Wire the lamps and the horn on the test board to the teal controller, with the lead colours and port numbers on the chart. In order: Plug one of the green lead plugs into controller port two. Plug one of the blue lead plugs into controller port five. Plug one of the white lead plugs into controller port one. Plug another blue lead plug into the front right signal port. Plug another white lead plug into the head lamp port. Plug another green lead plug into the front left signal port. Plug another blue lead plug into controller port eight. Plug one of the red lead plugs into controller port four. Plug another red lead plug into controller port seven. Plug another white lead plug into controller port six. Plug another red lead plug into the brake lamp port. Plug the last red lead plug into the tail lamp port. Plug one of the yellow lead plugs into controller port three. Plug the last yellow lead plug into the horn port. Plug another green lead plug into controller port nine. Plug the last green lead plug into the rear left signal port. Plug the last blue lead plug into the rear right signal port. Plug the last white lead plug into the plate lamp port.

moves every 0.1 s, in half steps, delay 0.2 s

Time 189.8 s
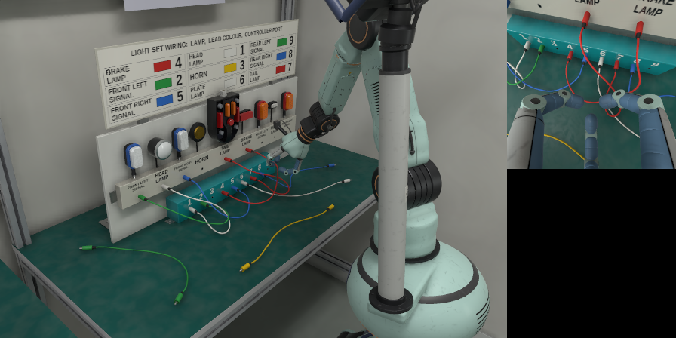C526 R519656573450582528578529555025t500479633i518510633m482510633e566534511

R568532465496552471500
R571538465499552470500
R572544463501550467500
R573548465505548465500
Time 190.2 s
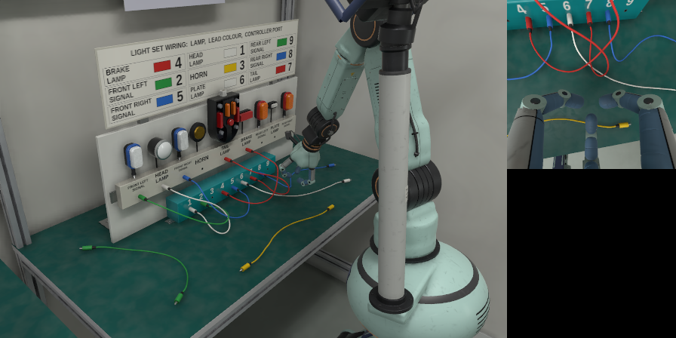C526 R535663566481591537597513519025t500479633i518510633m482510633e567531504

R571550468508544465500
R567552472510538466500
R558554480507528470500
R543550489504518477500
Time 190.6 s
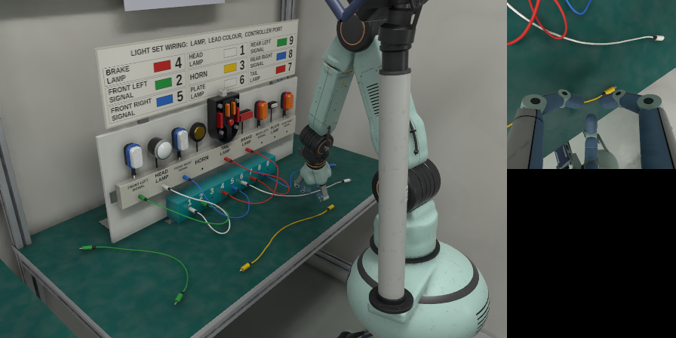C526 R552673559517590541598489484025t500479633i518510633m482510633e560534507

R527540496499510486500
R516530500496504492500
R506516502
hold
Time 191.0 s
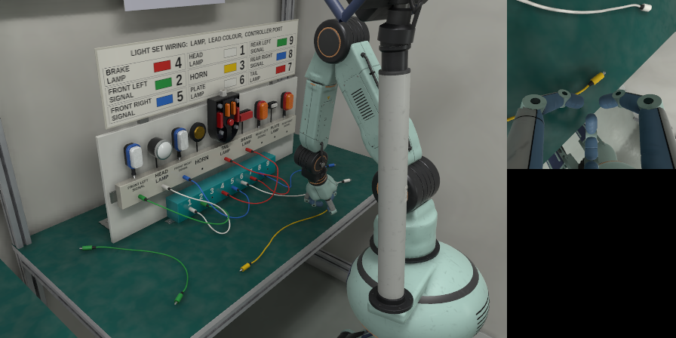C526 R561683557534585539593475472025t500479633i518510633m482510633e549543517

hold
hold
R504504514
R509510530499502502500
R511516537
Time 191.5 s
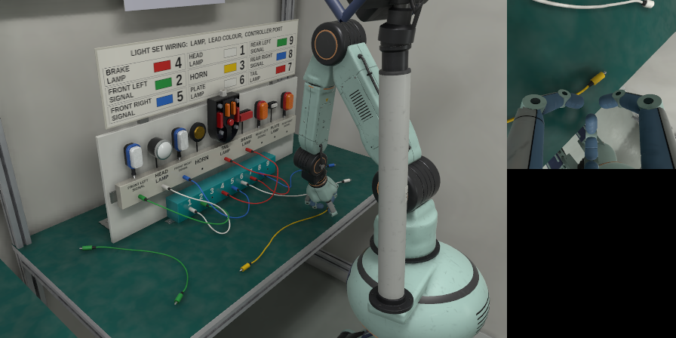C526 R561684557535585538593474472025t500479633i518510633m482510633e548545519

R512520539
R510524529
R504522517500500500500t500506500i495497500m504498500
R501516506
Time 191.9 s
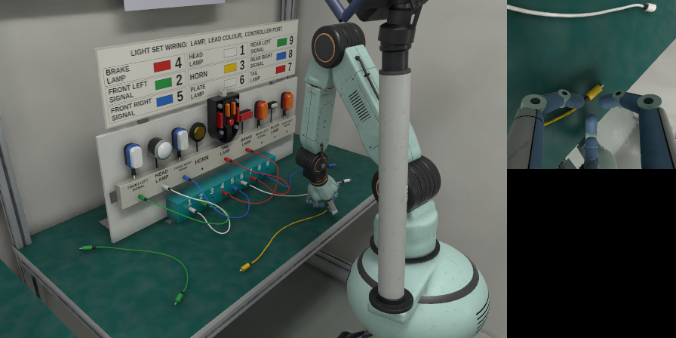C526 R564688564535586537592475472025t500479633i518510633m482510633e549548525

R499510502m505498500
R500506500t500504500i495497500m505498500
Rt500504500i499500500m504497500
Rt500504500m504497500
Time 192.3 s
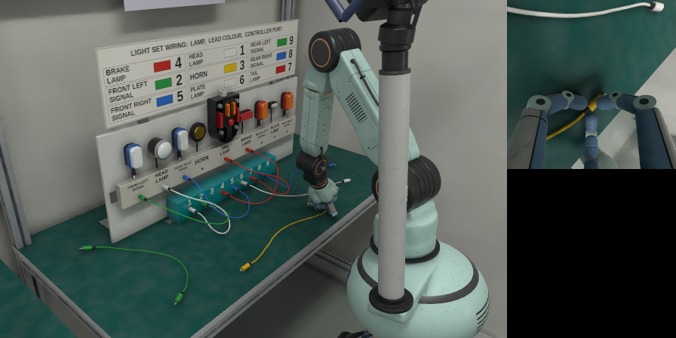C526 R564691567535586537592474472016t500485633i514508633m485508633e548552529

Rt500505500m500500499
R499504502t500501499i499499499m502499498
Rt500503497i495497497m505497496
Ri494496497m506496496
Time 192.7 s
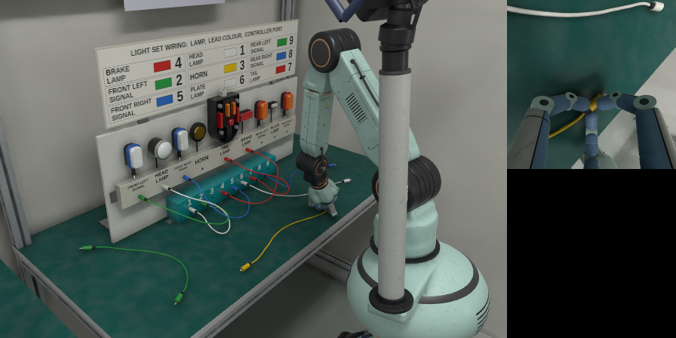C526 R564691566535586537592475472012t500489633i514509633m488507634e548552529

hold
R500498500i497498500
R500488500i499500502m505496497
R502468501
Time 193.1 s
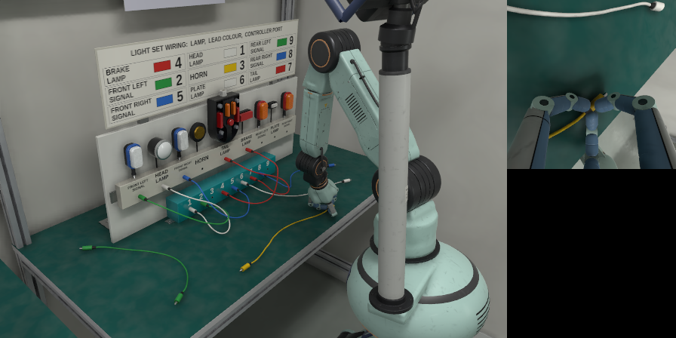C526 R564692567535586537592475472009t500489632i511507630m488507632e547552529

R500456500t500504497i499499500m504496497
R500468500i498498499m505496497
Rt500505497i497498498m505495496
R500500500i495497496m507495495
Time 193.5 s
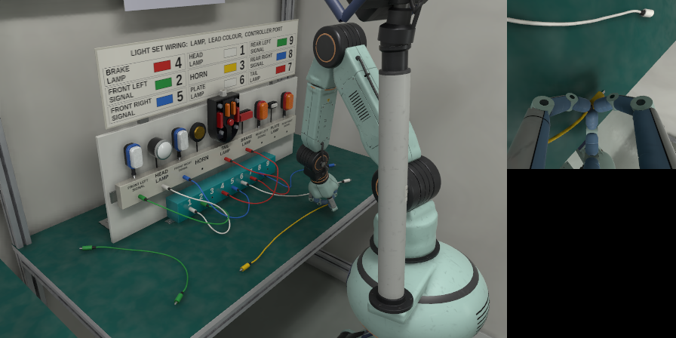C526 R564686567535586537593475472007t500490632i510506631m490506632e551547525

Rt500506496i495497496m508495494
hold
hold
Rt500504498i500500501m505495496
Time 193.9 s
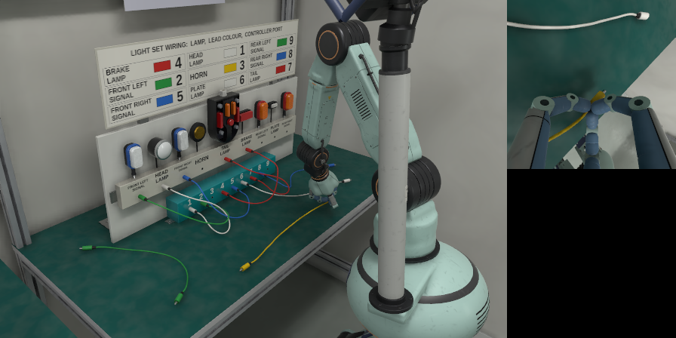C526 R564684567535586537592475472003t500490632i507504628m491507632e551546524

hold
R498498499
R493486499502498501500
R484474497505494504500
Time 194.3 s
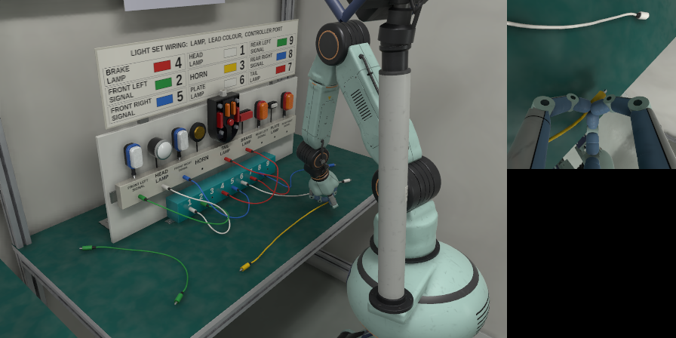C526 R564684567535586537592475472002t500491632i506504628m492507632e551546524

R468462492507480504500
R449454486510466503500
R433452486512454505500
R421454492513446503500t500505497i499499500m506494495
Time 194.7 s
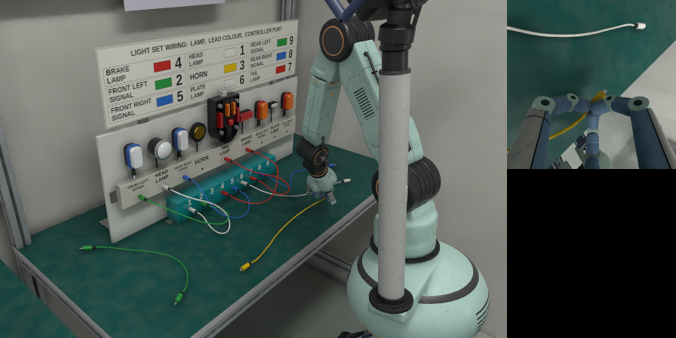C526 R560679566530585543595477478002t500491632i506504628m492507632e553542518

R410456498515444504500t500506497i498498500m507494495
R403458501515444507500t500506496i497498499m508493494
R402462499515442507500t500507496i496498498m509493493
R400468495516440506500i496497498
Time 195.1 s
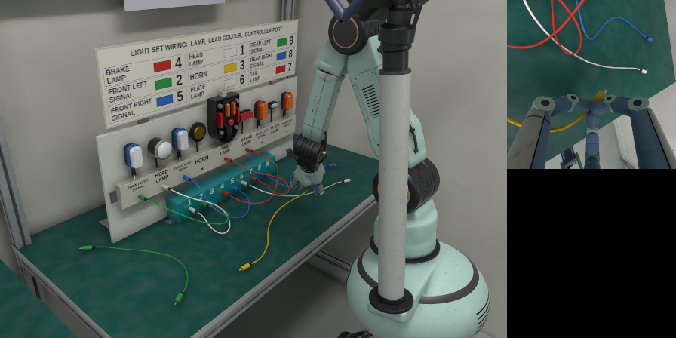C526 R542668564508580559597480513002t500491632i506504629m492507632e556536507

R405478486512442505500
R410490477510442503500t500507495
R416506470506440502500
R418520464503440500500
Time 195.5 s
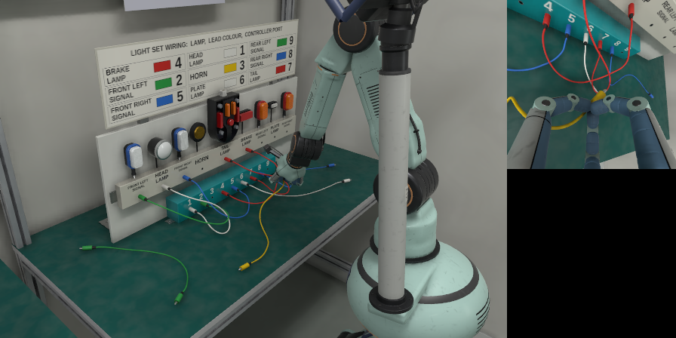C526 R520661563478574564583480551001t500491633i506504629m492507633e557534502

R412528468502442501500
R400536480500444503500
R399552500500460503500
R408564517499476502500
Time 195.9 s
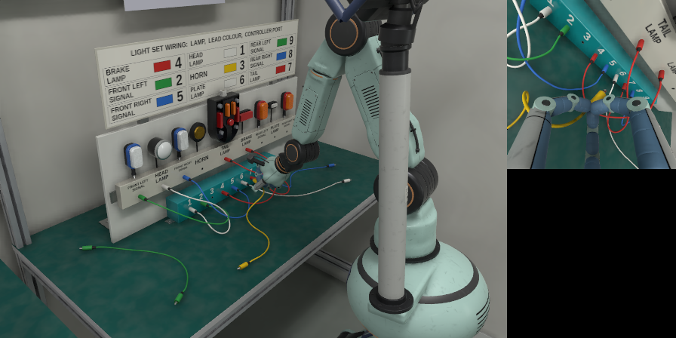C526 R500664556452571551553477581001t500491633i506504629m492507633e552537506

R425568528499488502500
R445562532
R461548528
R475534521
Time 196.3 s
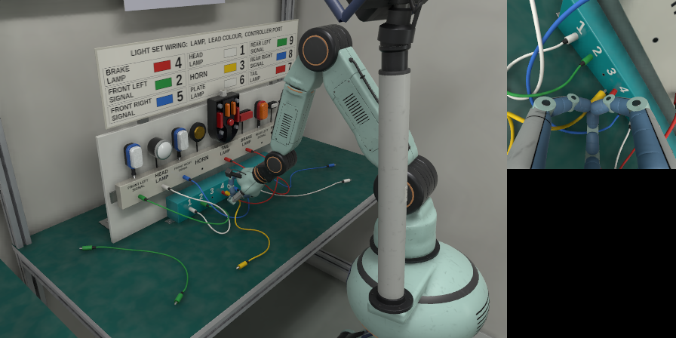C526 R480677557442571540535478591001t500491633i506504629m492507633e538549516

R488518511
hold
hold
hold
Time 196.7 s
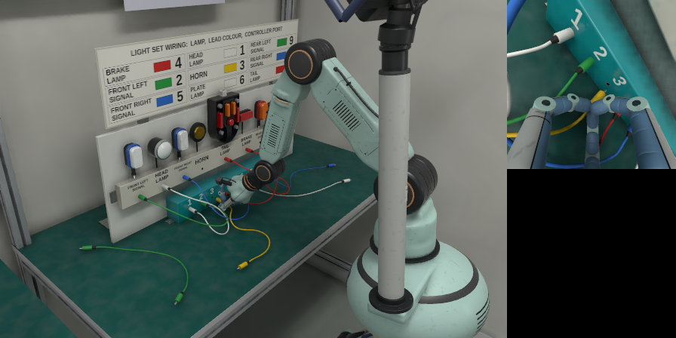C526 R474684562441571540535478591001t500491633i506504629m492507633e532557520

hold
hold
hold
hold
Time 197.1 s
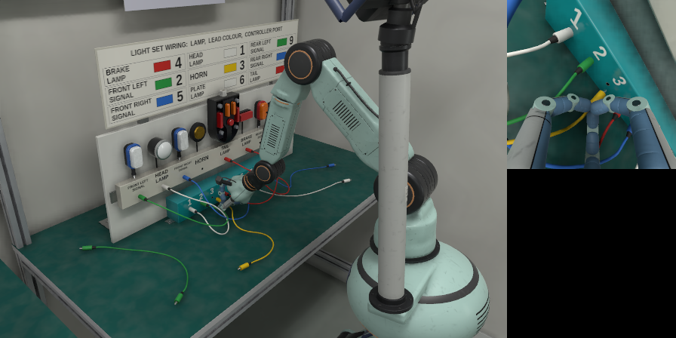C526 R474684562441571540535478591001t500491633i506504629m492507633e532557520

hold
hold
hold
hold
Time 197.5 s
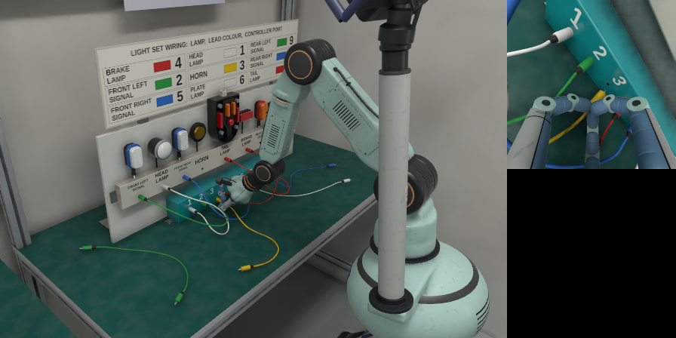C526 R474684562441571540535478591001t500491633i506504629m492507633e532557520

hold
hold
hold
hold
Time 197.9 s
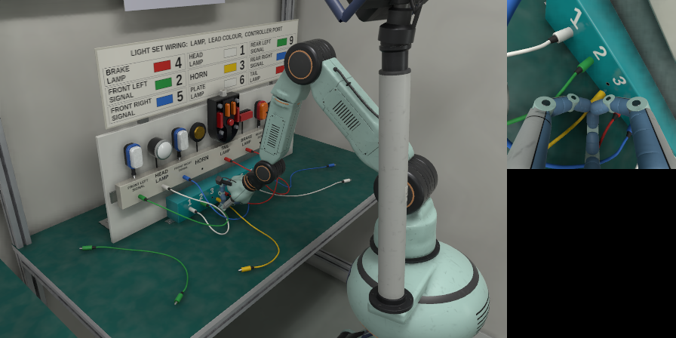C526 R474684562441571540535478591001t500491633i506504629m492507633e532557520

hold
hold
hold
hold
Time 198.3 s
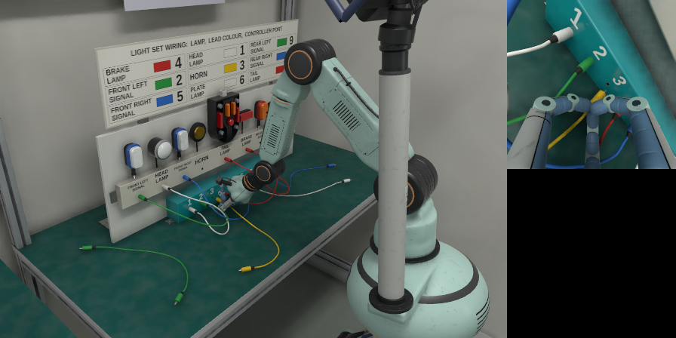C526 R474684562441571540535478591001t500491633i506504629m492507633e532557520

hold
hold
hold
hold
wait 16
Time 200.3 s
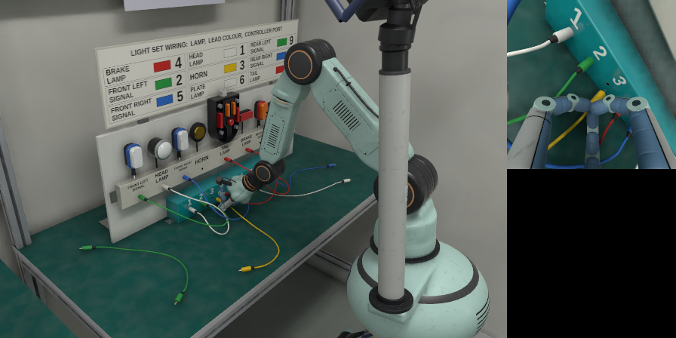C526 R474684562441571540535478591001t500491633i506504629m492507633e532557520

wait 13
R496500502498500493500
R491500505495500488500
R488498505493500486500
R489498507495500491500
R489498507
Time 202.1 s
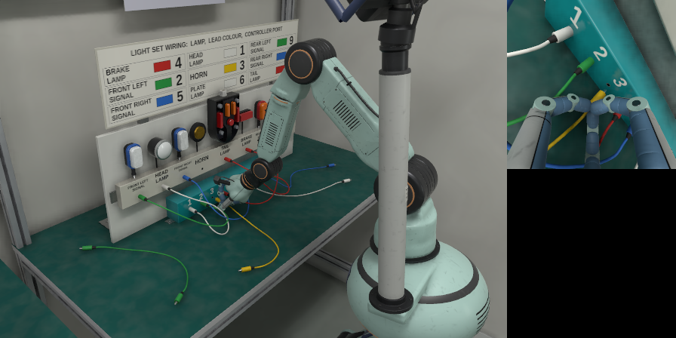C526 R473685562445574538534478591001t500491633i506504629m492507633e532557520

R492500506
R492500506
R491500508
R491500508
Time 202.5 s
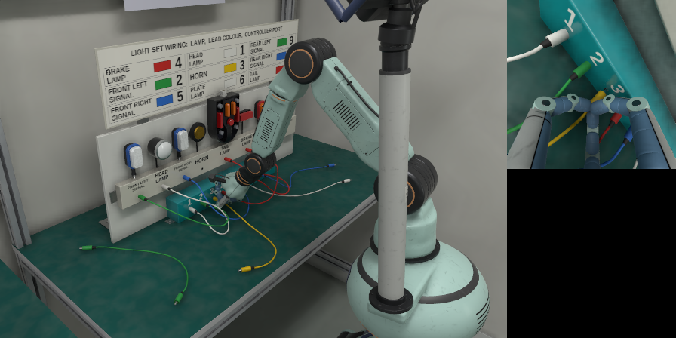C526 R471684564448577537533479592001t500491633i505504629m492507633e532557519

R488498511
R487498513
R485500511
R485502511
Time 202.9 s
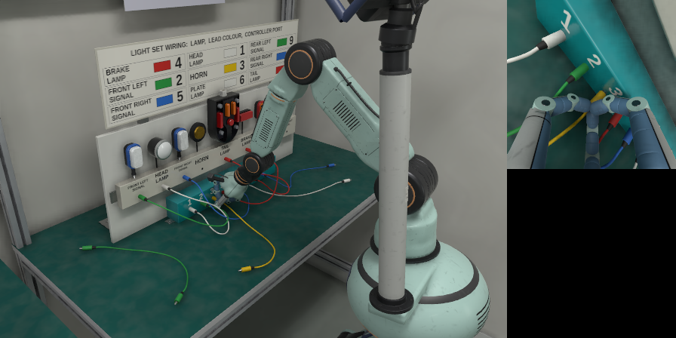C526 R470684565448577536533479592001t500491633i505503629m491507633e532557520

R483500514
R480500517
R499502502500500500500
hold
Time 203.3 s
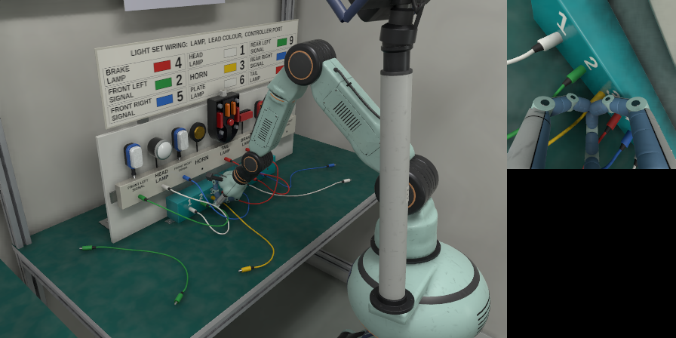C526 R469684565448578536533479592002t500490632i505503628m490506633e531558520

hold
hold
hold
hold
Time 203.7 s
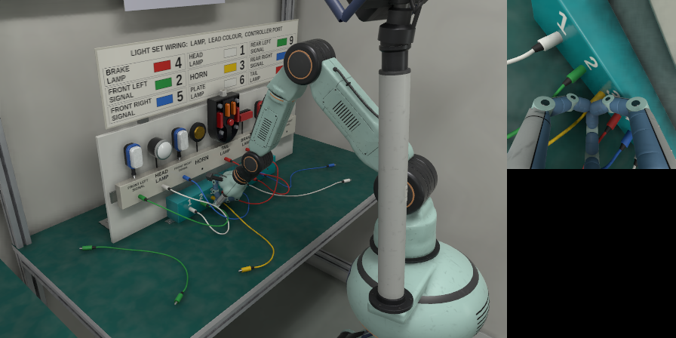C526 R469684565448578536533479592002t500491632i505503629m491507633e531557520

R501500498502500501500
R507500495
Rt500507496i498498499m509493494
R504500495t500506496i498499499m507493494
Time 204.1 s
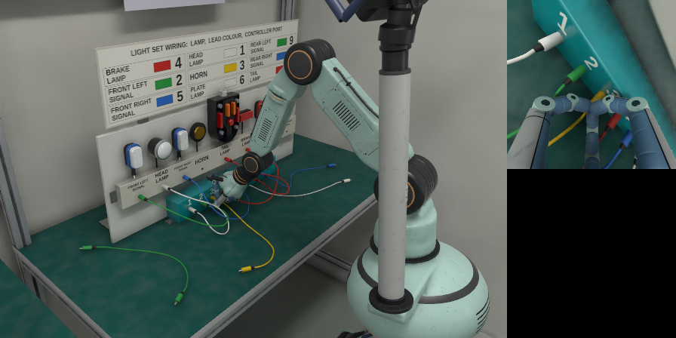C526 R469684565448577537533479592001t500491633i505503629m491507633e532557520

Rt500507495i497498498m508493493
Rt500508495i496497497m509492492
hold
R507500495t500503496i499499498m505494494
R508500494t500494499i506503501m496499497
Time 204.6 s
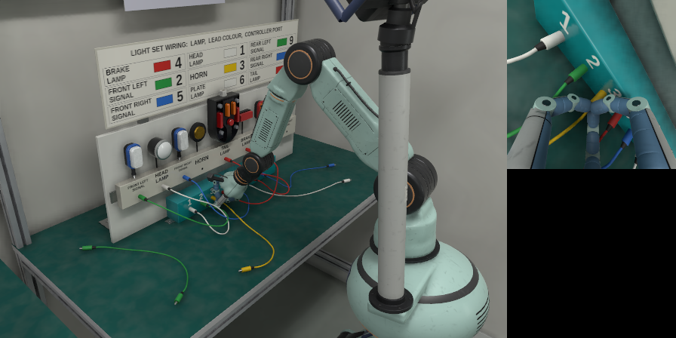C526 R470684565448577537533479592001t500492633i506504630m492507634e532557519

R510498490t500488501i511506503m490502499
R510498490t500487502i511506504m489504501
R512498489t500491500i508504502m491504501
R513494490t500495499i505503501m495503501
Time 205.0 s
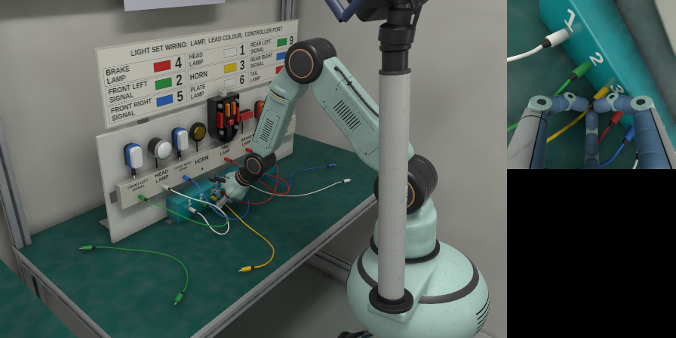C526 R471684563448577537533479592013t500484633i512507631m488507631e532556519

R516484487t500484500i513507502m488507502
R521472484t500478509i518511513m482510513
R529454477t500468514
R540440471t500485511i512507510m488507510
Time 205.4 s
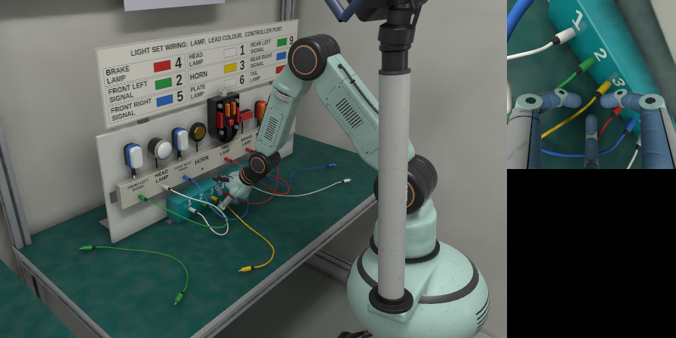C526 R475682561448577537533479592038t500471633i523513634m477513634e534554518

R551426464t500498505
R556416461t500508501
R556408461
R552406462t500485500i495497493m505497493
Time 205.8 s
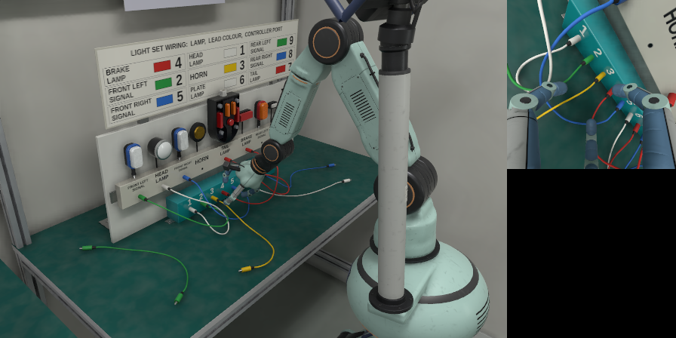C526 R484667554448577537533479592073t500453647i537522646m462522646e545542510

R542404468498500493500t500495500i490494486m511494486
R532402474493500486500t500507495i490494488
R524410481488500483500t500511497i491495492m509495492
R517420486487500481500t500511494i491495498m509495498
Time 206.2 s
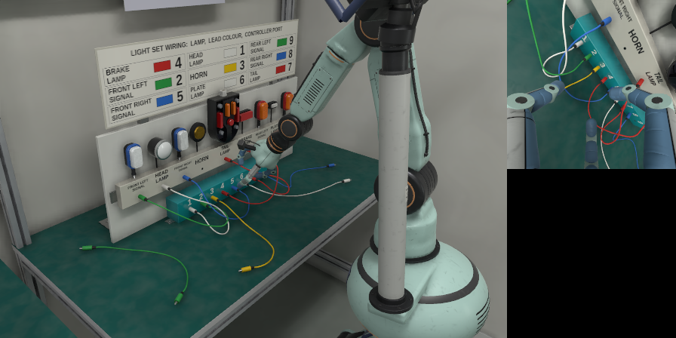C526 R495646546450579536533478592065t500448647i530517637m470517637e566529494

R512434489487500484500t500510492i494497499m505497499
R509448492489500488500t500513490i495497500m504497500
R508462494494500492500t500511493i496498500m504498500
R507472495t500508496
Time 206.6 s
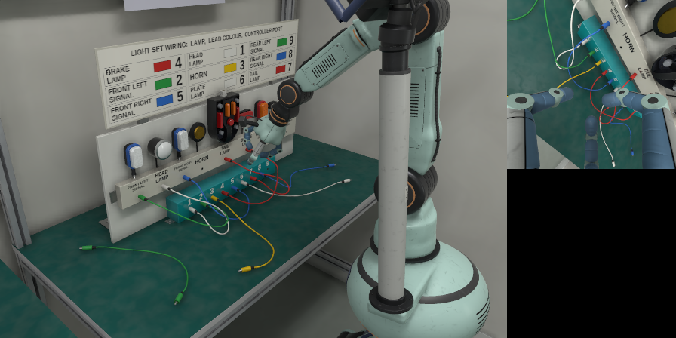C526 R499632543459586530531482594043t500462640i522513633m478513633e580525483

R504484498498500499500t500506499
Rt500505499
Ri499499499
Rt500504498i497498498m503498498
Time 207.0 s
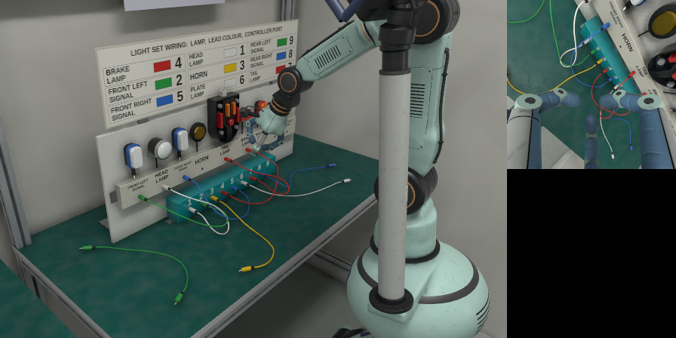C526 R500625541462588527530484594029t500474633i518511633m482511633e584525480

Rt500499500i499500500m500499500 B499499500
Rt500502499i497498498m504498498 B491495500
R500500500t500501501i501501501m499501501 B479488500
B466480500
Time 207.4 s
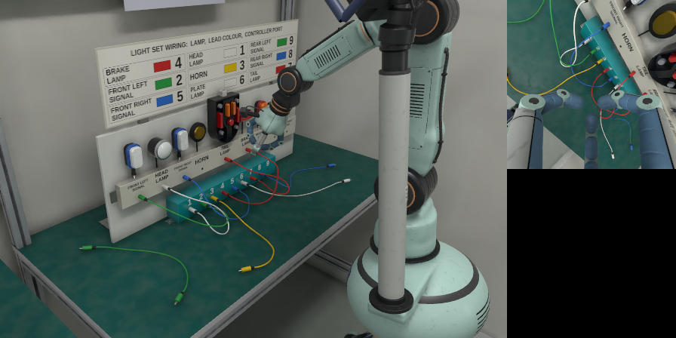C526 R501625541462589527530484594024t500478632i516510632m483510632e584525480

Ri502501501m498501501 B459475500
B460476500
B469481500
B483490500
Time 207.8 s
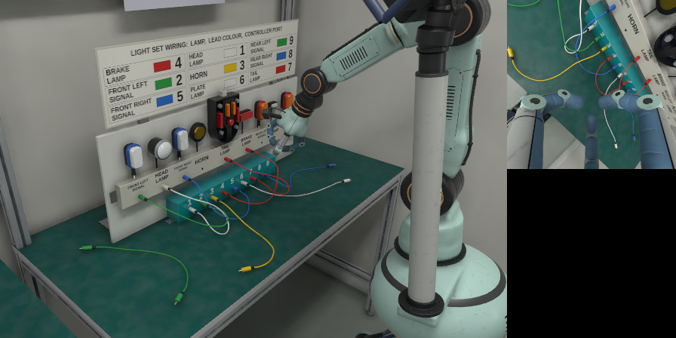C526 R518625539462589527530484594024t500479633i517510632m483510632e599525479

hold
hold
hold
hold
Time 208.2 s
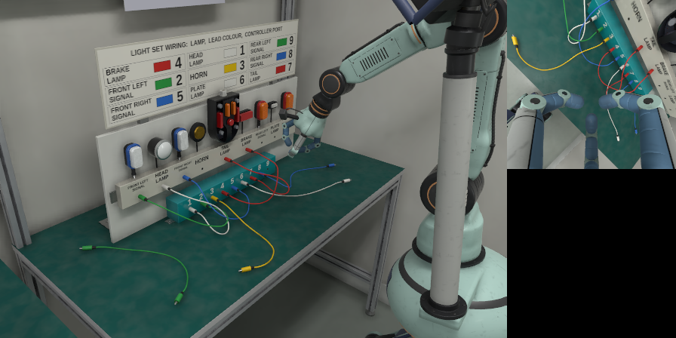C526 R526625538462589527530484594025t500479633i518510633m482510633e610525477

hold
hold
hold
R496510492501496498500
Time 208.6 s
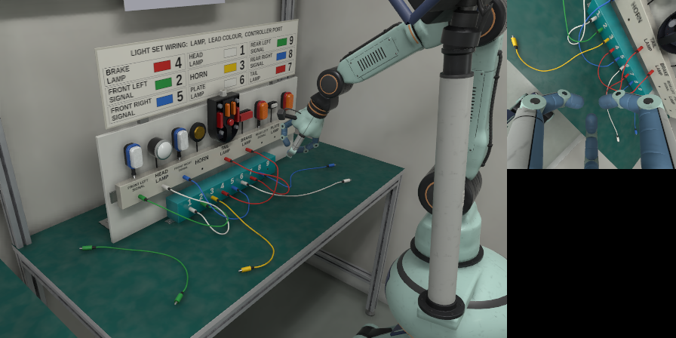C526 R525625538462589527530484594025t500479633i518510633m482510633e609525477

R493520481503490497500
R487532469508482494500
R483544458514472493500
R479556447518460494500
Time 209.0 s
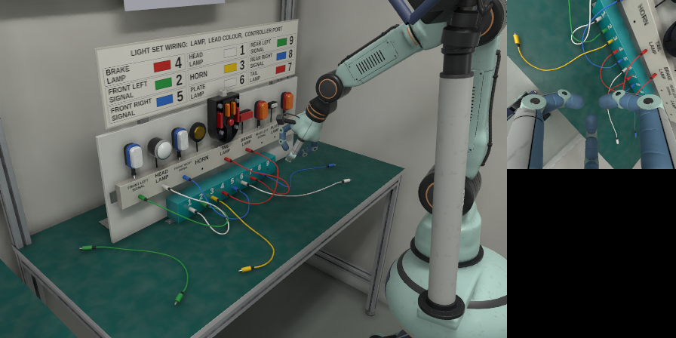C526 R524628535462589526525482595025t500479633i518510633m482510633e608525478

R476562441518452497500
R474568437514448499500
R472574433510446500500
R472576433506446502500
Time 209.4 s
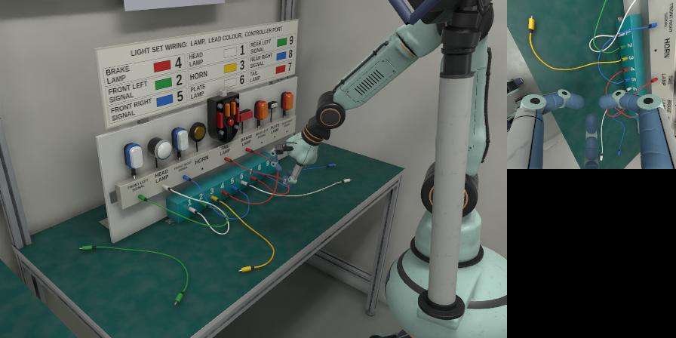C526 R519641524458587525493469595025t500479633i518510633m482510633e604525482

R471578432503448503500
R470582433500450503500
R470584433497452503500
R472582440492458504500
